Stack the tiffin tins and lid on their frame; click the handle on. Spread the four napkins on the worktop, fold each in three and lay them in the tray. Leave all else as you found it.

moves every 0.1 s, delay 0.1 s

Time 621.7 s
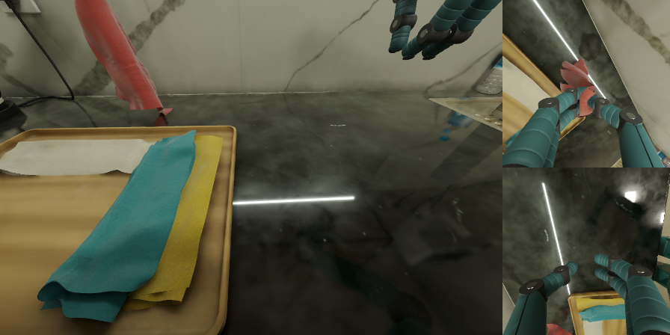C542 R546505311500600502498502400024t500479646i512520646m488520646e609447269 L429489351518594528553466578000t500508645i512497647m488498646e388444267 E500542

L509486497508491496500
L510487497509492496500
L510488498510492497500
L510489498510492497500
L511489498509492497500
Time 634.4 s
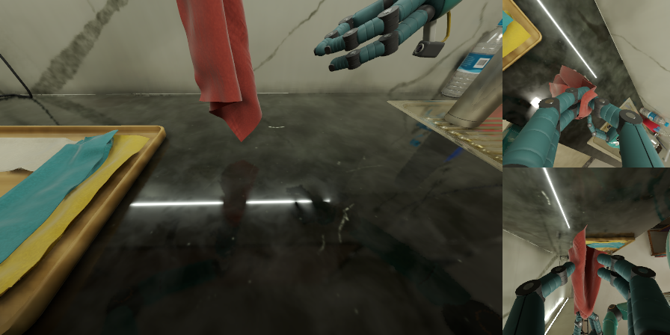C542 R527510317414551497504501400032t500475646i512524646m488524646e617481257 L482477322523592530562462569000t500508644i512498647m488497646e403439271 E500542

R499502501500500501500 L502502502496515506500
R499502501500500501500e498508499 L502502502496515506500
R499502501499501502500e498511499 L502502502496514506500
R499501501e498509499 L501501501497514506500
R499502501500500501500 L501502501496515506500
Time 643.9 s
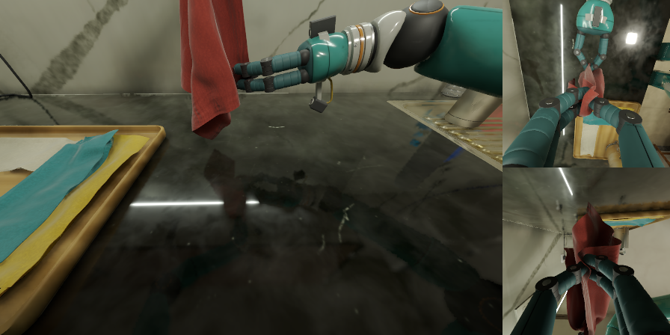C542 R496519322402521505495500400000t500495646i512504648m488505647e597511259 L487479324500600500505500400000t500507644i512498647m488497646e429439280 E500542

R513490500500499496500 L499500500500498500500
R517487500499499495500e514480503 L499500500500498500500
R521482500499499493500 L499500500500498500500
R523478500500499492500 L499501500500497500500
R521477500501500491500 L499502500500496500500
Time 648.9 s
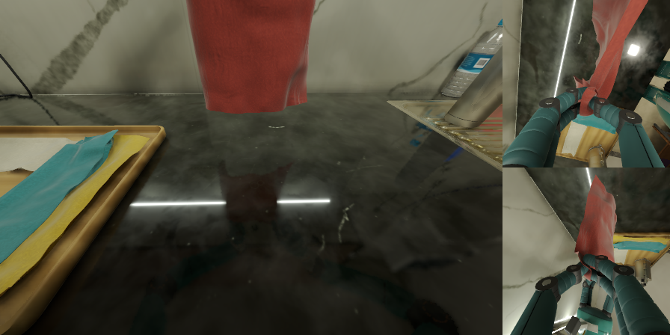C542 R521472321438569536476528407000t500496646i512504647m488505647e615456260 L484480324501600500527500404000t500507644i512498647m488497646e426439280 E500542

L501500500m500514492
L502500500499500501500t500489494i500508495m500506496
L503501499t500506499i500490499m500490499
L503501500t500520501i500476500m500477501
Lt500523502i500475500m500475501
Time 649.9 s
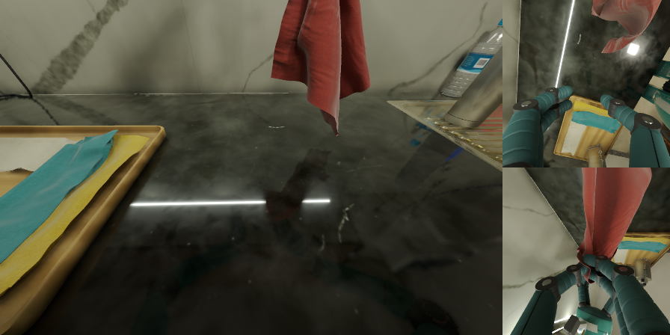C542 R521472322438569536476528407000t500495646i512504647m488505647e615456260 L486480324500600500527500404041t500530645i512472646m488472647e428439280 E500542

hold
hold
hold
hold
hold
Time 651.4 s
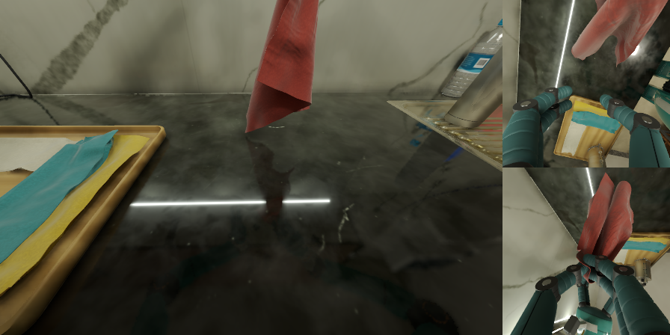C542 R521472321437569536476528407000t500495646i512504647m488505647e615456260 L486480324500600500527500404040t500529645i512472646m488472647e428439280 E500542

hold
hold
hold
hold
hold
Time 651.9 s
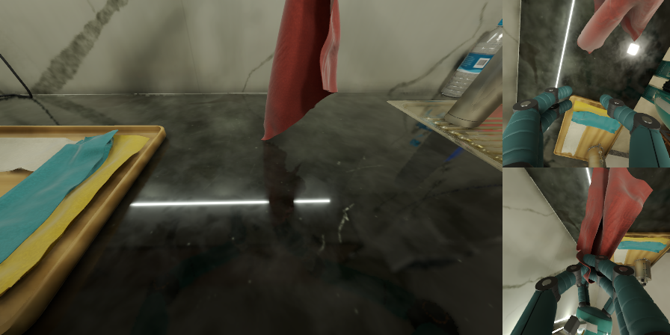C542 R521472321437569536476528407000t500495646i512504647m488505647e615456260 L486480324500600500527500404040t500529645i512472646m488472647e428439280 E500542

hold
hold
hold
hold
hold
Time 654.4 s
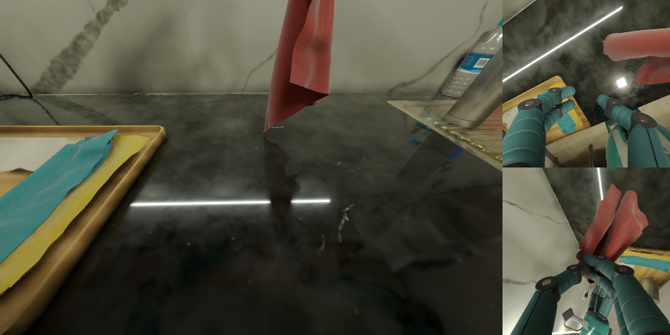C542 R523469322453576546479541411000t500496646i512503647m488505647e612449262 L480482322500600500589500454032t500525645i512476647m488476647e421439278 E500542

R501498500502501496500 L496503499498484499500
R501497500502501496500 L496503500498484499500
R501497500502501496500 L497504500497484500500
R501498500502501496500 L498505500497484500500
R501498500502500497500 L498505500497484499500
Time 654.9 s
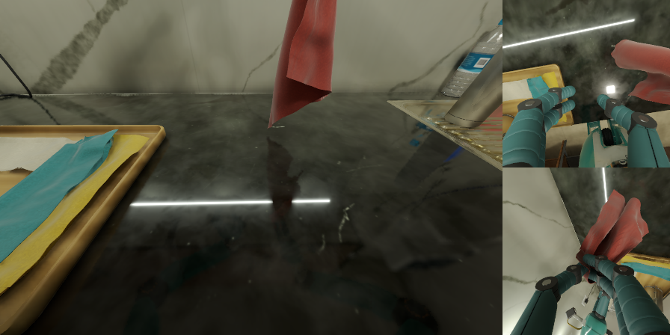C542 R524467322460577550481547414000t500496646i512503647m488505647e611447262 L477483322501600497599499483032t500525645i512476647m488476647e420438278 E500542

R501498499502500497500 L497505500496484499500
R501498499502501496500 L497505500496484499500
R501498500502501496500 L497505499497484499500
R501498500502501496500 L497504499497484499500
R501498500502501496500 L497504500496484500500
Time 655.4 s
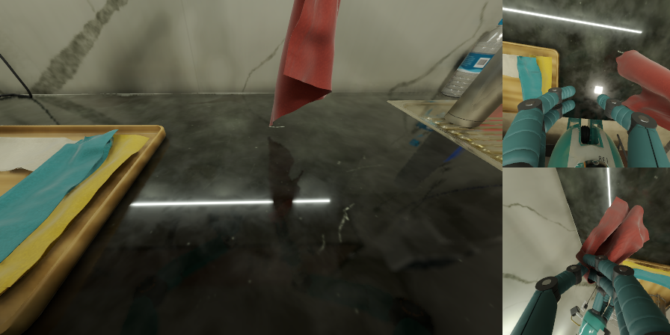C542 R525466321466577553483551416000t500496646i512503647m488505647e610445263 L476486322504600491599497515032t500525645i512476647m488476647e418440278 E500542

R501498500502501496500 L496505500496484500500
R501498500502501496500 L497505499497484499500
R501497499503501496500 L497505500497484499500
R501497499503501496500 L497504500497484499500
R501498500502501496500 L497504499497484499500
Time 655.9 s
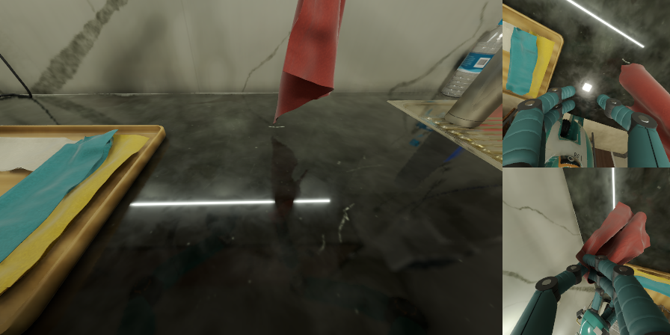C542 R525465321473577558486556418000t500496646i512503647m488505647e608442264 L474489321509599487590498545032t500525645i512476647m488476647e416441278 E500542

R501498500502500496500 L497505499496485499500
R501498500502500496500 L497506500496485498500
R501498500502501496500 L497507499496485495500
R501498500502501496500 L497507498496486493500
R501498499502501496500 L496508499496487492500
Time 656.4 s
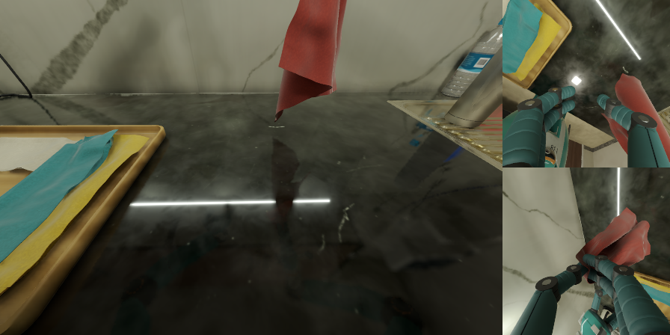C542 R526464321478577561489560421000t500496646i512503647m488505647e606440264 L473492321516597484574499567032t500525645i512476647m488476647e411444277 E500542

R501498499502501496500 L497508499496487491500
R501498500502501496500i500485493 L497508499496486491500
R501498500502501496500 L497508498496486491500
R501498500502501496500 L497508498496487491500
R501498500502501496500 L497509498496487491500
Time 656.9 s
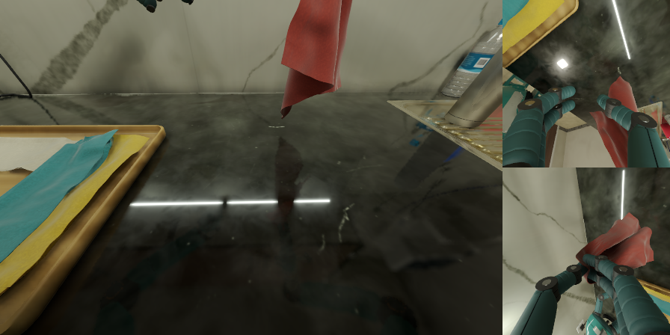C542 R527463321486575564493564424000t500496646i512503647m488505647e604438265 L472497320537591484551494586032t500525645i512476647m488476647e401449273 E500542

R501498500502501496500 L497509498496487491500
R501498500502501496500 L496509498496487491500
R501498500502500497500 L497508499496486491500
R501498499502500496500 L497508498496486491500
R502498499502501496500 L497509498496487492500
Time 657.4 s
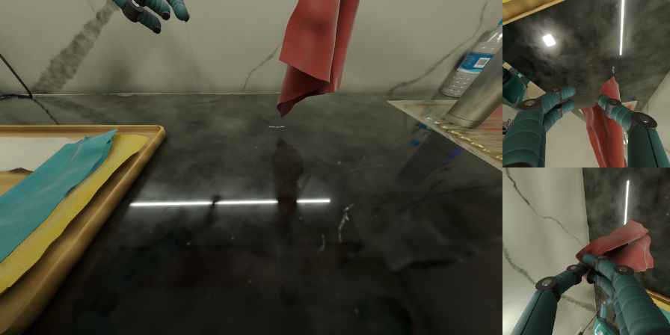C542 R527462321492573567497567426000t500496646i512503647m488505647e603437266 L471501319556582490526494596032t500525645i512476647m488476647e390455267 E500542

R501498500502501496500 L497509498496487492500
R501499500502501497500 L498507499497488492500
R501499500502501497500 L498506499497491493500
L499505499498493495500e493501492
R500499500501500499500 L499503499498495497500
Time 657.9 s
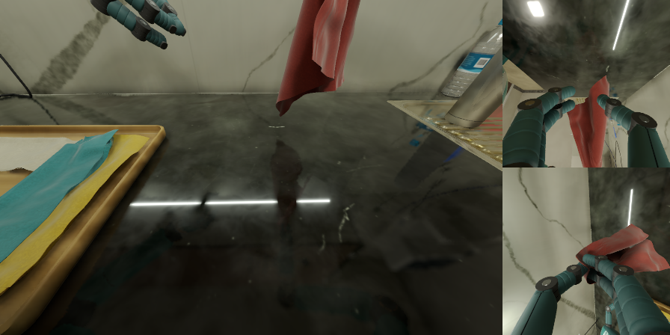C542 R528461321498571570500570429000t500496646i512503647m488505647e601435266 L470505319568573499503498600032t500525645i512476647m488476647e382460261 E500542

L499501499
hold
hold
hold
hold
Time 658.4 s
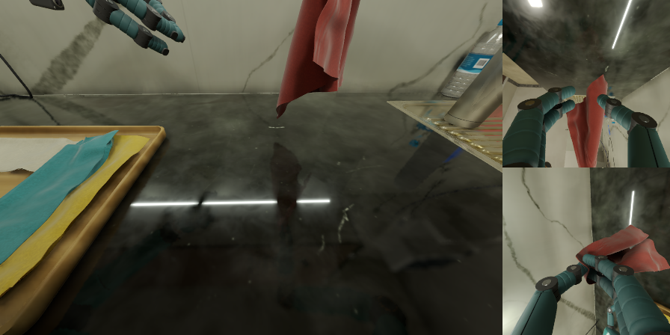C542 R528461321499570571501571430000t500496646i512503647m488505647e601435266 L469507318570571501499500600032t500525645i512476647m488476647e381460260 E500542

hold
R500500501
R500500502 L500500499
hold
hold
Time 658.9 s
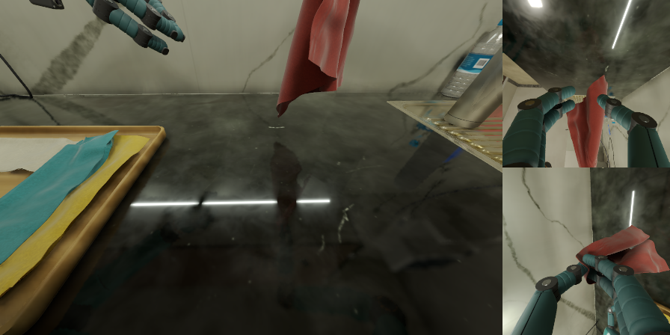C542 R528461322499570571501571430000t500496646i512503647m488505647e601435266 L469507318570571501499500600032t500525645i512476647m488476647e381460259 E500542

R500500500
hold
hold
hold
hold
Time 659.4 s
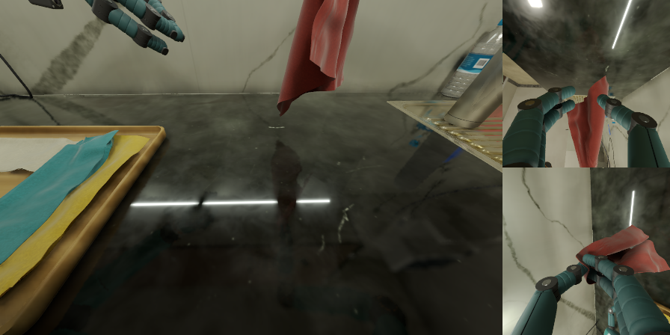C542 R528461322499570571501571430000t500496646i512503647m488505647e601435266 L469507318570571501499500600032t500525645i512476647m488476647e381460259 E500542

hold
hold
hold
hold
hold
hold
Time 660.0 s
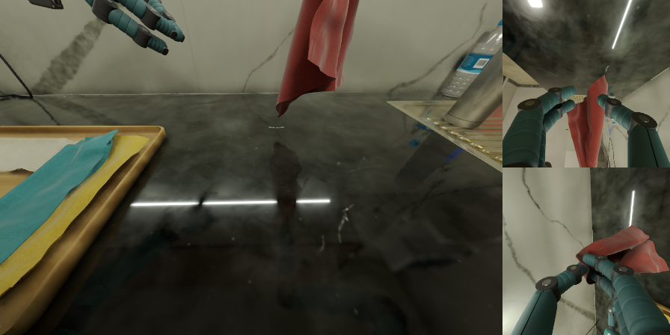C542 R528461322499570571501571430000t500496646i512503647m488505647e601435266 L469507318570571501499500600032t500525645i512476647m488476647e381460259 E500542

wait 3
Lt500499500i500501500m500501500
R500500500500501500500 L502499500500499499500
R500500501500502500500 L504499499500498498500
R500500501500503499500 L505499499499498497500
R500500501500504499500 L507499499498497497500
R501500501500505500500 L510499499498496496500
R501500501500506500500 L511500498497496495500
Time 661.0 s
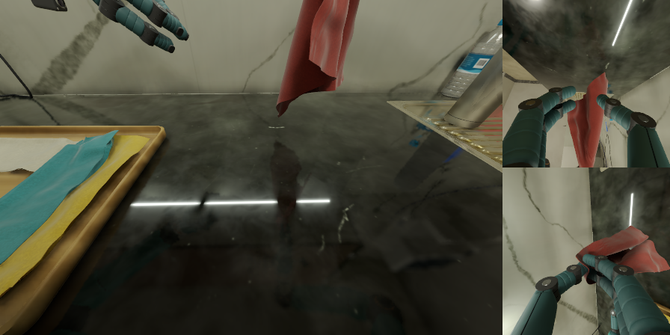C542 R528461322502571571498571430000t500496646i512503647m488505647e599435267 L472506318573568503495502600030t500524645i512477647m488477647e381461259 E500542

R501500501500506500500 L512499498497495494500
R500500501500506500500 L512499499498495494500
R501500501500507500500 L512499499498495495500
R500500502500506500500 L512498498497495495500
R500500502500506500500 L512499498497496494500
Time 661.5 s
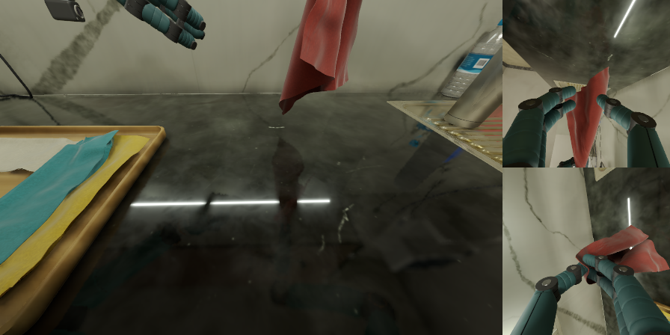C542 R529461323511571570490571430000t500496646i512503647m488505647e595434269 L478505317579561507486507599030t500524645i512477647m488477647e381463259 E500542

R501500501500506500500e493495502 L512499499497496494500
R501500501500506500500 L511499499497495495500
R500499501500506500500e493491500 L512499498498495495500
R500499501500506500500 L512498498498495494500
R501500501500507500500e492491499 L512499498498495494500
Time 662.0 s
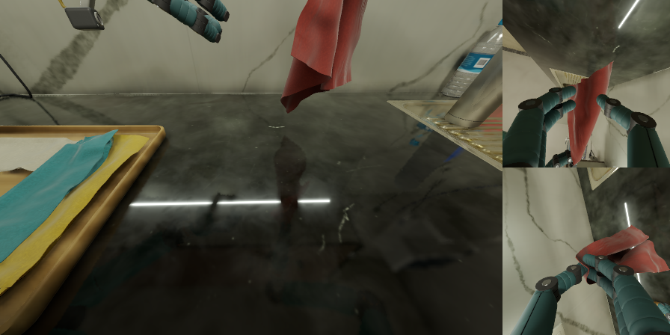C542 R530461324519571568482571432000t500496646i512503647m488505647e591431270 L485504317584553511479514597030t500524645i512477647m488477647e381465260 E500542

R501501502500507500500 L512499499498495495500
R500499502500506500500e492491498 L512499498497496495500
R501501502500506500500 L512501498497496494500
R501499501500506500500e493491499 L512500499497495494500
R500500501500506500500e492490498 L512499499497495495500
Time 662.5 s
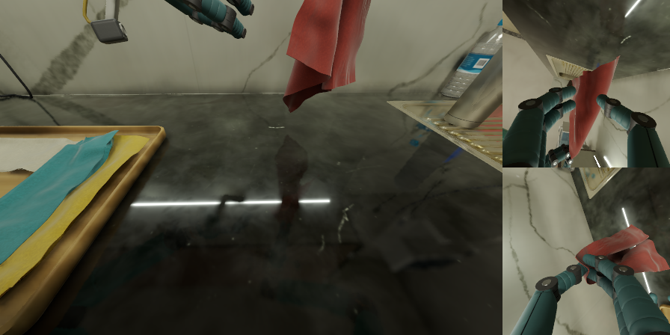C542 R530461325527571566474571435000t500496646i512503647m488505647e587427270 L492504316588544516472521594030t500524645i512477647m488477647e382468261 E500542

R500500502500506500500 L512498498498495495500
R501499501500505500500e493492498 L510498498498496495500
R501501501500504500500e494492498 L508501498498497496500
R500499501500503500500e495492497 L506499500499497497500
R500499501500502500500e496493497 L505499500499498498500
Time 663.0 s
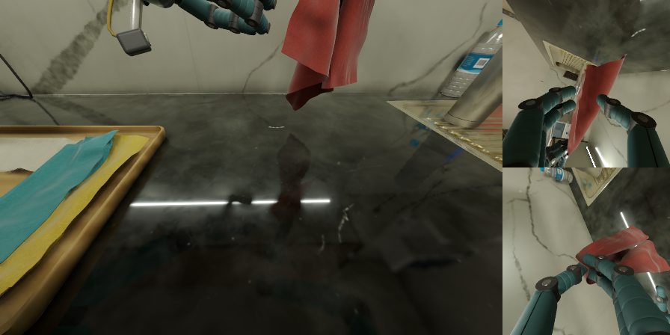C542 R531461325533571562467571437000t500496646i512503647m488505647e583422269 L498503315590537522467528590030t500524645i512477647m488477647e383468262 E500542

hold
R500501500
hold
hold
hold
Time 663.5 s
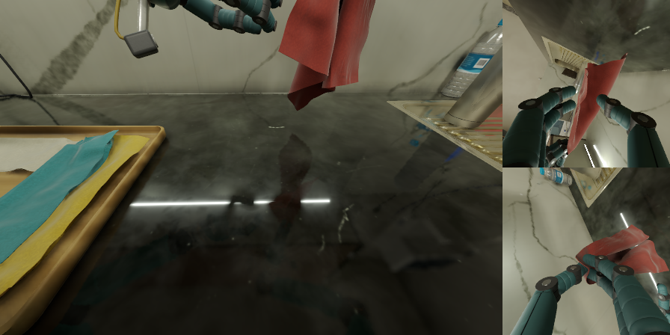C542 R531461325535571562466571438000t500496646i512503647m488504647e582420268 L499503315591535523465530589030t500524645i512477647m488477647e384468263 E500542

hold
hold
hold
hold
hold
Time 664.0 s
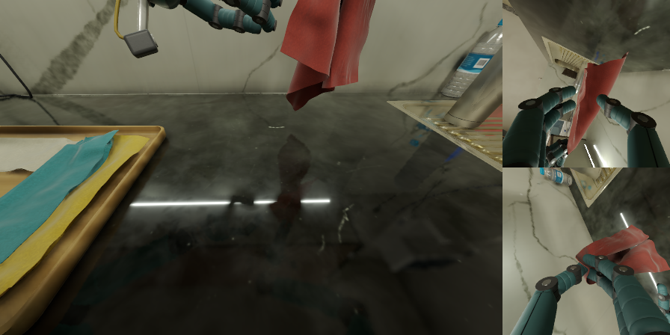C542 R531461325535571562466571438000t500496646i512503647m488504647e582421268 L499503315591535523465529589030t500524645i512477647m488477647e384468263 E500542

R500500500500501500500
hold
L501500500t500499500i500502500m500501500
L503501501t500492498i500507498m500506498
L505502501t500499500i500502500m500502500
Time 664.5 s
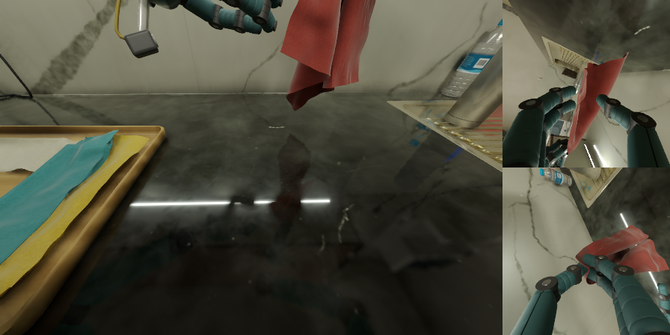C542 R531461325535571561466571438000t500496646i512503647m488504647e582421268 L500503315591535523465529589029t500523645i512478647m488477647e384468263 E500542

L507503502t500491497i500507498m500507498
L509503502t500500501i500500501m500501501
L510504503t500496499i500504499m500503499
L511505503t500503502i500498501m500499501
L512506503
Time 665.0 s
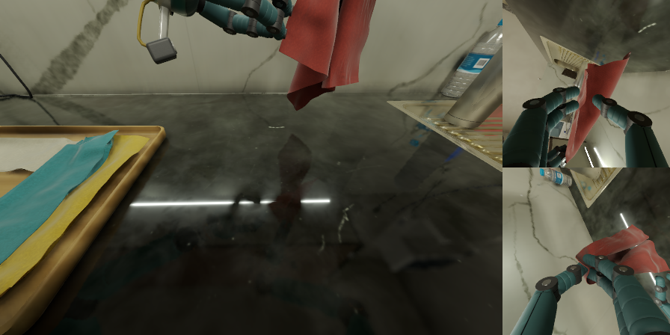C542 R531461325535571561466571438000t500496646i512503647m488504647e582420268 L504505316591535523466529589018t500517644i512483646m488482646e387468266 E500542

L512505503
L510504503
L508503502
L505503501
L503501501
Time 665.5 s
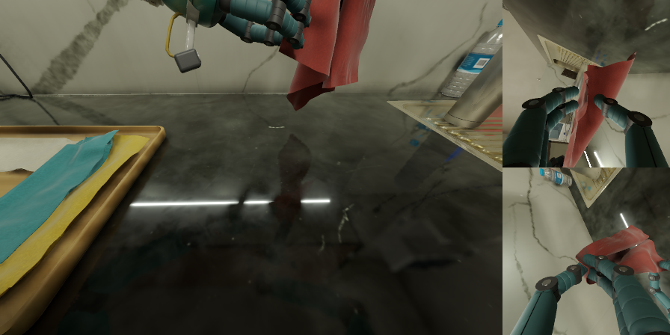C542 R531461325535571561466571438000t500496646i512503647m488504647e582420268 L510508318591535523466529589021t500520646i512481647m488481646e393469269 E500542

hold
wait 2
Lt500495500i500505500m500505500
hold
Lt500494500i500505500m500505500
Lt500495500i500505500m500505500
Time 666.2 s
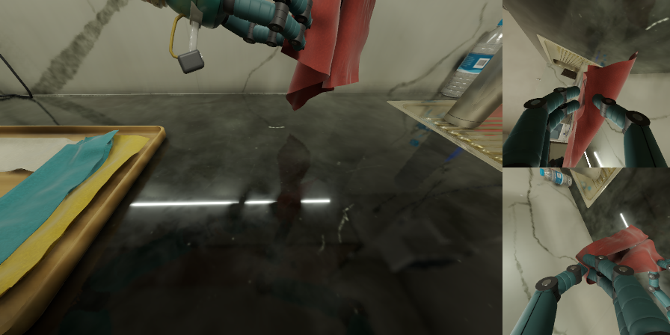C542 R531461325535571561466571438000t500496646i512503647m488504647e582421268 L510508318591535523466529589018t500518646i512483647m488483647e393469270 E500542

Lt500495500i500505500m500505500
Lt500495500i500505500m500505500
Lt500495500i500505500m500505500
Lt500495500i500505500m500505500
Lt500495500i500505500m500505500
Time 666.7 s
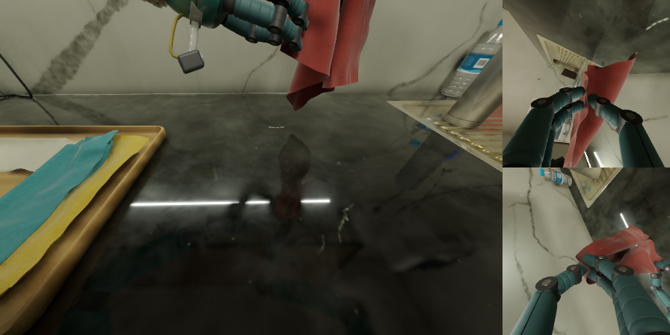C542 R531461325535571561466571438000t500496646i512503647m488504647e582421268 L510508318591535523466529589001t500509646i512491647m488491647e393469270 E500542

Lt500495500i500506500m500505500
Lt500494499i500506499m500506499
Lt500497499i500503499m500503499
L500501500t500490496i500508497m500508497
Lt500484492i500513494m500512494
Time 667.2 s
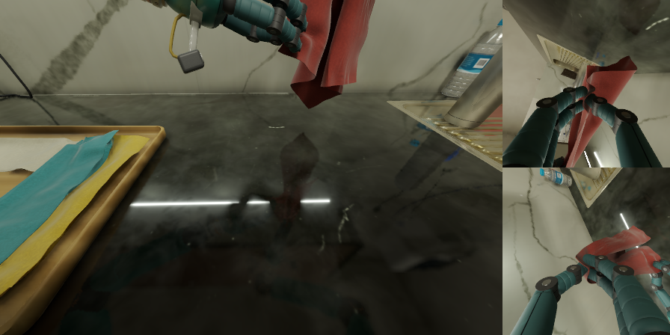C542 R531461325535571561466571438000t500496646i512503647m488505647e582421268 L510508318591535523466529589000t500507647i512494648m488494648e393469270 E500542

Lt500480489i500516492m500515492
hold
hold
Lm500514494
hold
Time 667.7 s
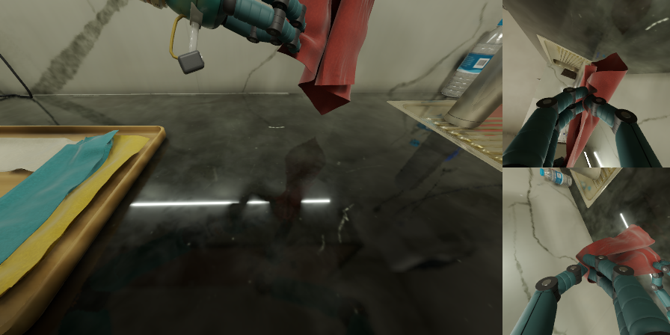C542 R531461325535571561466571438000t500496646i512503647m488505647e582421268 L510508318591535523466529589000t500505646i512494647m488495647e393469270 E500542

hold
hold
hold
hold
hold
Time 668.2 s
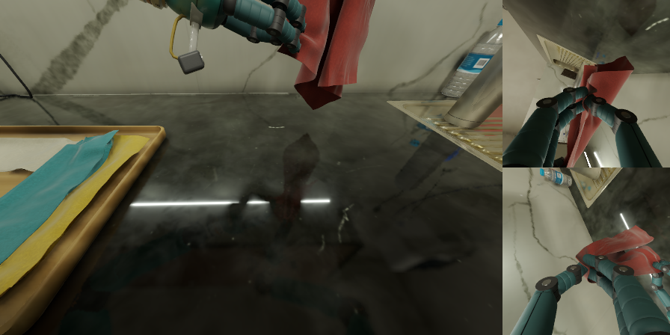C542 R531461325535571561466571438000t500496646i512503647m488505647e582421268 L510508318591535523466529589000t500505646i512494647m488496647e393469270 E500542

R501499500500499500500 L499499500500501501500
R502499499500497500500 L497497501501502503500
R503498499500496500500 L496495501502502504500
R503498499500495500500 L494495501502503505500
R504498498500493501500 L493493502503504506500
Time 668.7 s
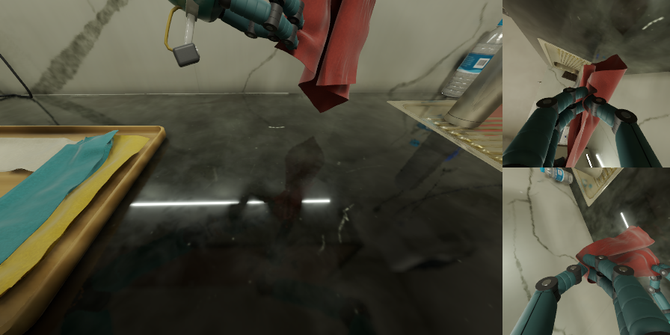C542 R532460325533571563468571437000t500496646i512503647m488505647e584421268 L509507318590538522467527590000t500505646i512495647m488496647e393467270 E500542

R505497498500492501500 L492492502504505507500
R505498498500492500500 L491491502503506508500
R505500498500492500500 L491491502503505508500
R504501499499492500500 L491492502504505508500
R504503500498492501500 L491492503504505508500
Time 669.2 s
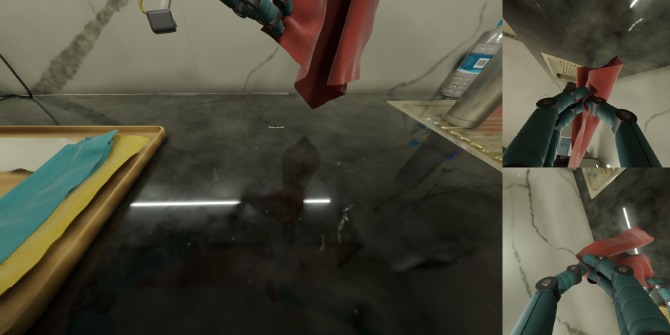C542 R534460324523571567477571433000t500496646i512503647m488505647e592422264 L505502319586549516472517594000t500505646i512495647m488496647e393460269 E500542

R504506500498492501500 L492491503503505508500
R504508500498493500500 L492491502503506509500
R504509500497493500500 L492491502503505509500
R503509501496493501500 L491491502502504508500
R503510502495494501500 L491491502502504509500
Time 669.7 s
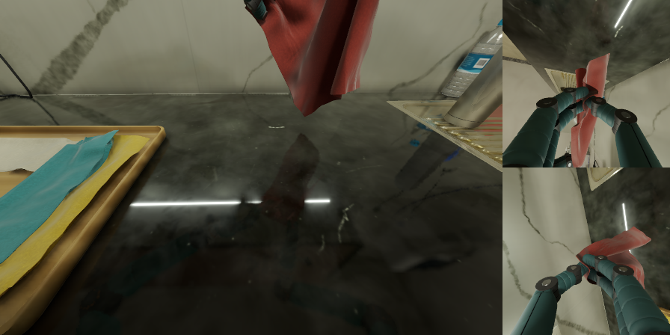C542 R536463324513574566487568428000t500496646i512503647m488505647e599425262 L499498320578561512480507598000t500505646i512495647m488496647e394453269 E500542

R502510503494495501500 L492491502501504509500
R502509503494496501500 L493492502500503510500
R501509503493496501500 L492492503500502510500
R501508504492497500500 L492491502500502510500m500514493
R501509504492497500500 L492491502500502510500
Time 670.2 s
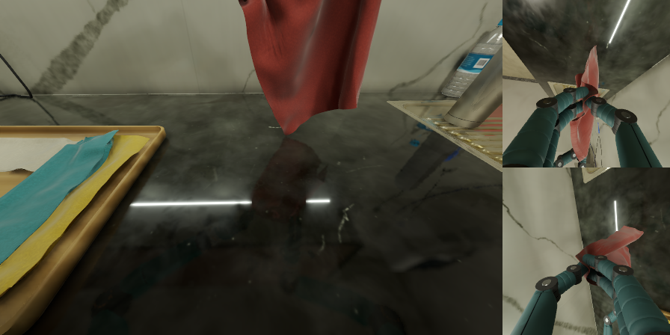C542 R537468325505581559493559419000t500496646i512503647m488505647e602428262 L495493321567574508485503599000t500505646i512495647m488496647e397445270 E500542

R501510504492497500500 L492491503500502510500
R501509505493498501500 L492491503500502510500
R501508505493498501500 L493492503500502511500
R501508504492497500500 L493492503500502511500
R500509505492497500500e494501505 L494493504500502510500
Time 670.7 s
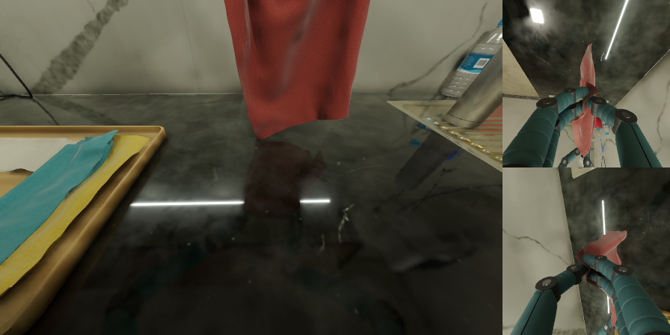C542 R537473328502589546496546411000t500496646i512503647m488504647e600431264 L490488323551586505489501599000t500505646i512495647m488496647e403438271 E500542

R500508506492498501500 L495494505500502510500
R501507508492499500500 L496495506499502510500
R501506509492499500500 L496494507499503510500
R501506511492499500500 L496495507500503510500
R500505513492499500500 L496496507500502510500
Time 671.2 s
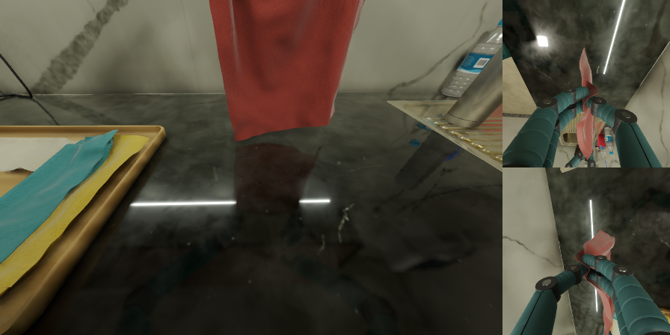C542 R537478331500595532500532405000t500496646i512502647m488504647e596432268 L486485326534594502493500600000t500505646i512495647m488496647e412433273 E500542

R500504513492499500500 L496496508500502510500
R500504514493499500500 L497496510499502509500
R500504514493500500500 L498497514499502509500
R500503514492500499500 L498498519500502509500
R501503514492500499500 L498499524500501509500
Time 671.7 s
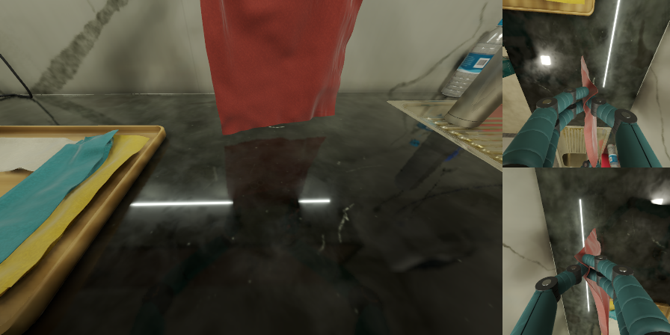C542 R537480338499599517501517401000t500496646i512502647m488504646e587435274 L484483331517599500497501600000t500505646i512496647m488496647e424430276 E500542

R500503514492500500500 L499500526500500508500
R500503513493499500500 L500500524501500507500
R500503510495499500500 L499500521501500506500
R500502507496500500500 L499500517501500504500
R500501505 L500500512500500503500
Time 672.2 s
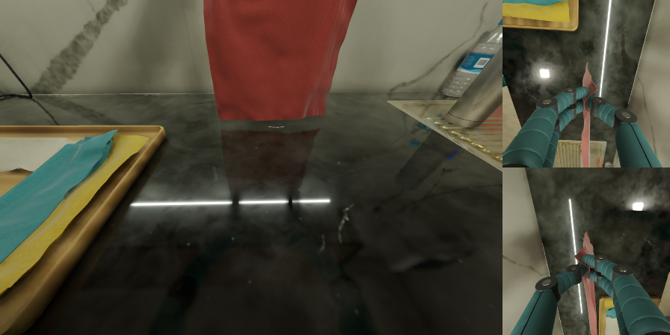C542 R537482345500600503502503400000t500496646i512502647m488504646e573438279 L483482343503600500499500600000t500505646i512496646m488496647e444435279 E500542

R500500503499500499500 L500500506
R501500501
hold
L499500500
hold
